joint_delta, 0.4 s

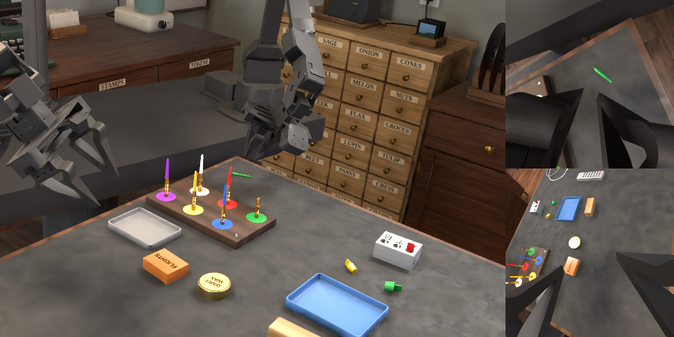R joints 20 9 98 29 40 147, 514 -234 201, 42 49 -77, 62 -77 -15, 66. L joints 30 18 109 27 70 -10, 316 224 66, -41 -25 -88, 36 84 -41, 19. Camera 1185 -601 597, -65 63 -42, 65 75 10

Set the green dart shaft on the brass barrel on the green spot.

L431525536554503836499
